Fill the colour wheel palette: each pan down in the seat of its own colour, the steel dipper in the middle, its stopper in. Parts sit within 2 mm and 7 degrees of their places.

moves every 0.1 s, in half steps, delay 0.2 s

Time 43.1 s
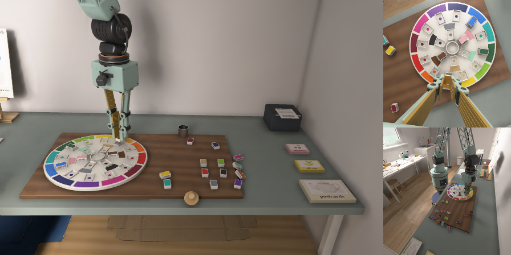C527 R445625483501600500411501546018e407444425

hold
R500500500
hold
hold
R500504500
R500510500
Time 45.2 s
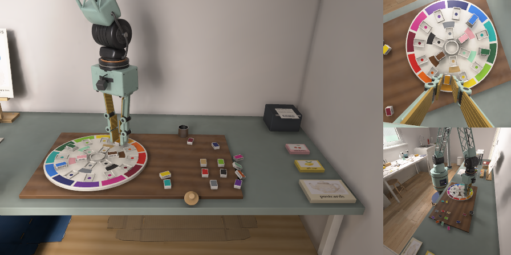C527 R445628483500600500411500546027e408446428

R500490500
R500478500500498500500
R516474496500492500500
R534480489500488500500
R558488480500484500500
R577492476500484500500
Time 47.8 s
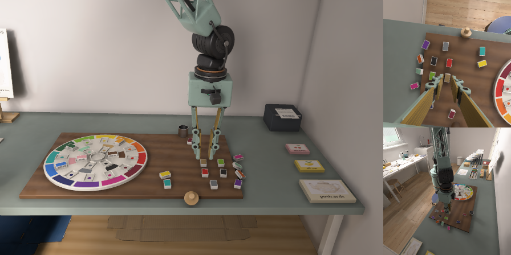C527 R516626461500600500400500496026e447459412

R500502500
R500510500
R501520501
R501524501
R500520500
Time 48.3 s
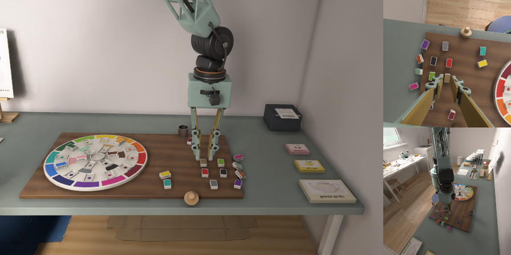C527 R516627461500600500400500496026e447459412

R499514499
hold
R500502500
R500500500500500500488
hold
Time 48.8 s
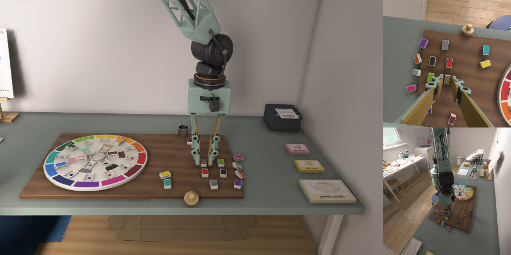C527 R516631461500600500400500496026e449462413

R500500500
hold
hold
R500500500500500500494
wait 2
R500478500
R497458500
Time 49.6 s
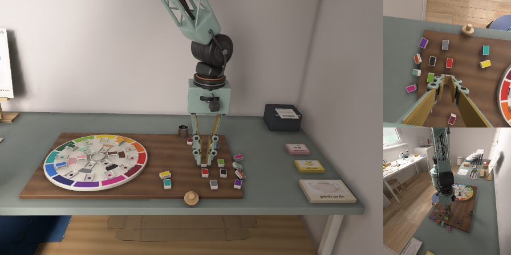C527 R516631461500600500400500496018e449462413

R477454502500504500500
R456468506500506500500
R429480510500508500500
R408488511501508501500
R395494512500508503500
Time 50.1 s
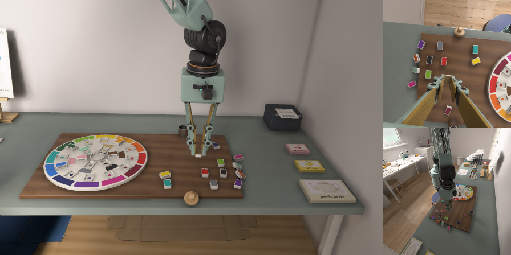C527 R511623461501600500400501499018e443456411

R391496514499508504500
R389500515499508504500
R391500514499506504500
R389500512500506506500
R391500514500508506500
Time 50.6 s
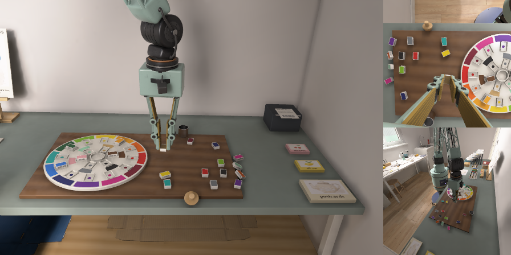C527 R481621465502600500400502508018e426446413

R388502514501508504500
R391500514501508504500
R398502512501508504500
R409506513500508506500
R429510510500508506500
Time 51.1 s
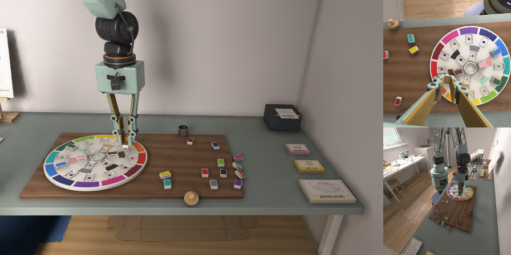C527 R451621469502600501401502515018e410440415

R446514508500506506500
R466514505500504506500
R480512502500502503500
R492508500
hold
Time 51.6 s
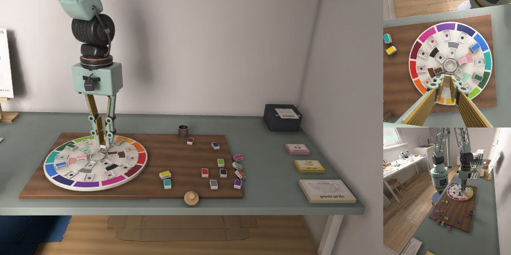C527 R436624471501600500402501520018e402439419

R500502500
hold
hold
hold
R500504500
R500508500500502500500
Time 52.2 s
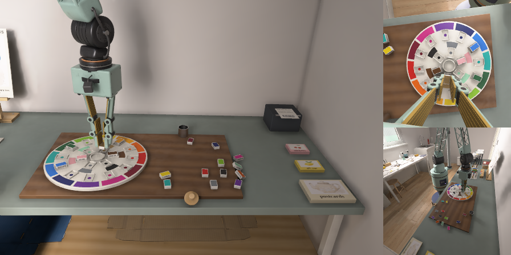C527 R435625471500600500402500520018e402439420

R501512501
R500512500
R500510500
R500506500
R499504501
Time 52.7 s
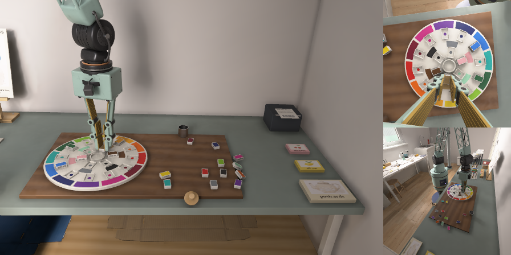C527 R435628471500600500402500521018e403440421

hold
hold
hold
R500502500500500500510
R500502500500500500508
hold
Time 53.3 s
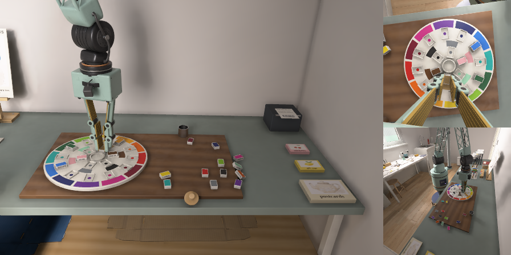C527 R435628471500600500402500521018e403441422

hold
R500492500
R501480501
R511474497500498500500
R527478491500494500500
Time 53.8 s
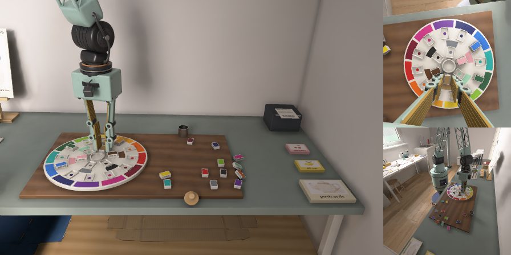C527 R435628471500600500402500521026e403441422

R551486484500494500500
R572492480500494500500
R587496475500494500500
R592498472500494500500
R597498471499494499500
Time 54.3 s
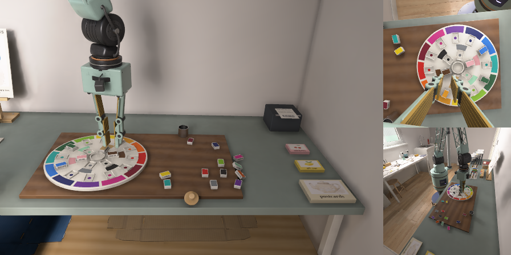C527 R445623468500600501401500517026e407439416

R597500471497494497500
R598500472499494496500
R598502472499494496500
R597502471499494496500
R595500472499494496500
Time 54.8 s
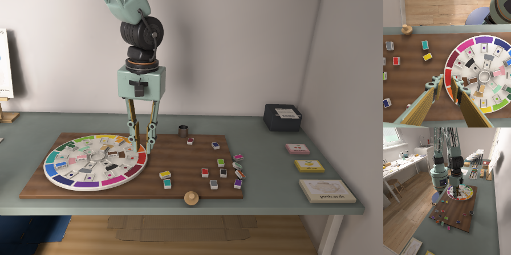C527 R471622460498600501401498511026e422443411

R598500472499494496500
R598500472499492496500
R592504472499492496500
R584504475499494496500
R572508480499494496500
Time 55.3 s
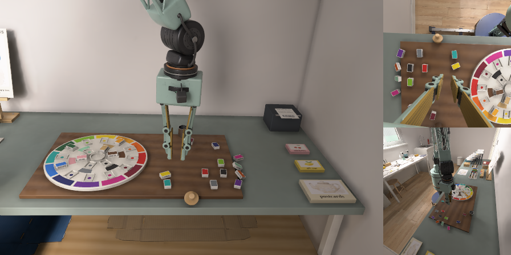C527 R494622453498600500400498505026e436449406

R555512485499494496500
R540512489
R524510493500498497500
R511508497500498497500
R504504499
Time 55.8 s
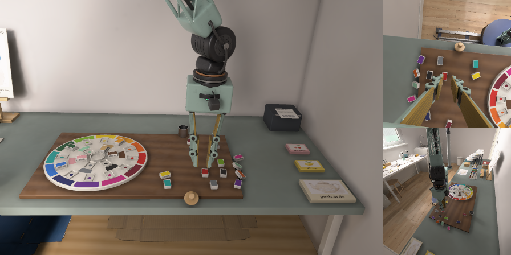C527 R515625447498600500400498499026e447455404

hold
R500500500500500497500
hold
R500500500
hold
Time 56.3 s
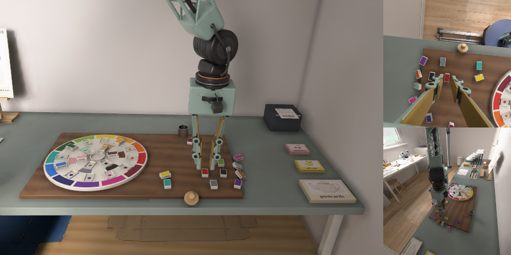C527 R516626447499600500400499498026e447455404

R500506500
R500518500
R501524501
R501522501
R500516500
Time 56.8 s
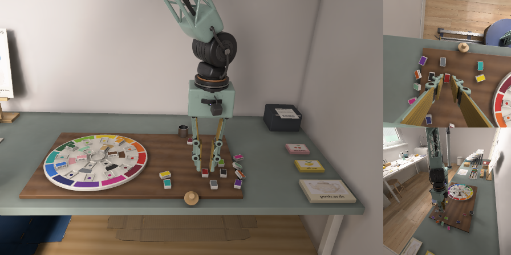C527 R516628447500600500400500498026e448456404

R500510500
R500504500
hold
R499500499500500500488
hold
R500500500
hold
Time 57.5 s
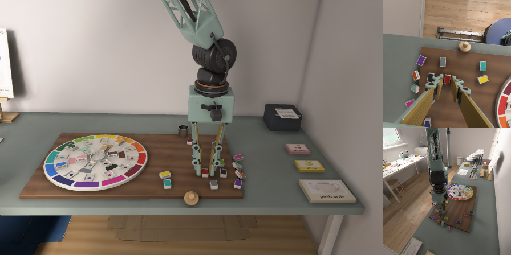C527 R516631447500600500400500498026e450458405

hold
hold
R500500500500500500494
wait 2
R500484500500502500500
R500470500500506500500
R490466501500516500500
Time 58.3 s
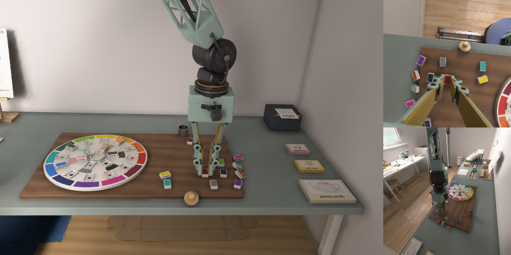C527 R516631447500600500400500499018e450458405

R480478505500528500500
R464484509500536500500
R455490513499536501500
R449496513500534503500
R449500513500534503500
